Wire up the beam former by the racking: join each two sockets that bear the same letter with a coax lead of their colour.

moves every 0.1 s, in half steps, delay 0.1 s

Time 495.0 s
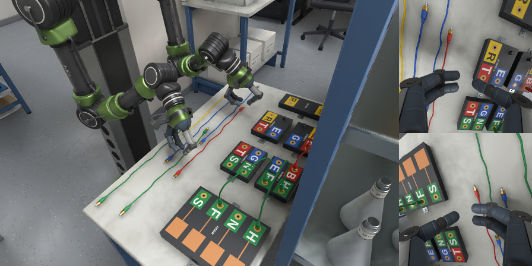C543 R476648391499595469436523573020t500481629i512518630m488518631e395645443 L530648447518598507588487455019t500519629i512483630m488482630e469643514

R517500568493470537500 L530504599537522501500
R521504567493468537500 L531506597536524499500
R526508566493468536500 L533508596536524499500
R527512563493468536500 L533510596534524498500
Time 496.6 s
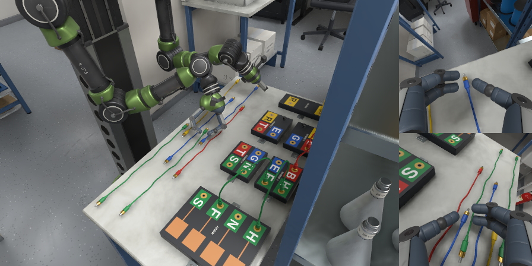C543 R492662422469569435406467510020t500481629i512518630m488518631e411643446 L552663502543570557552533421019t500519629i512483630m488482630e455645535

hold
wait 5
L496500499
hold
hold
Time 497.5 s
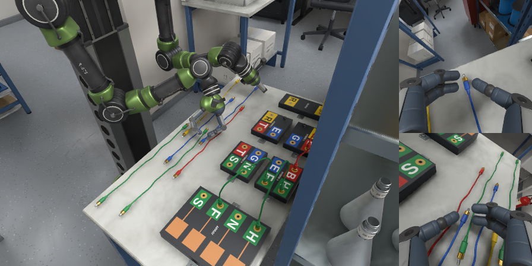C543 R492663422469568434407465509020t500481629i512518630m488518631e411643446 L552664502544568558551534421019t500519629i512483630m488482630e454645536

hold
R496508501 L497506503
R493518502501498498500t500503499i500498500m500498499 L496514505t500497498i500502499m500502499
R491528501501496498500t500502500m500498500 L496524507t500498500i500501500m500502500
R493532502t500504498i500497499m500497499 L494528506t500496498i500503499m500502499
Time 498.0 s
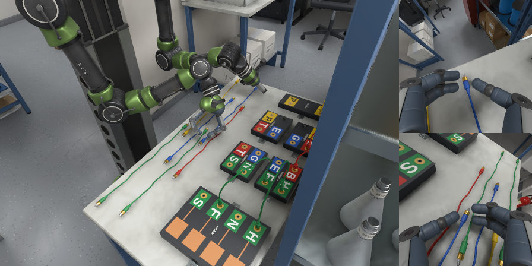C543 R491664422469568434407465508019t500482629i512518630m488518631e410643446 L552665502544569558551534421019t500519629i512483630m488482630e454644536

R496532501t500499500i500500501m500500501 L495528503t500493497i500505498m500505498
R498528501t500499501i500500501m500500501 L498526501t500499500i500501500m500501500
R498522499 L498522499t500502502i500499501m500499501
R498516499t500500501 L498516499m500498502
